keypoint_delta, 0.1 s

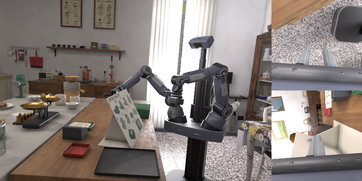R -158 283 1287, -18 20 -96, 4 98 20, 0. L 264 323 1187, 0 100 0, 52 0 86, 30. Base. Camera 463, 1 15 99, 100 -6 0

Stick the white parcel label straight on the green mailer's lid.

R500500500500501499500501499 L500500500500500499500500500 B500500500
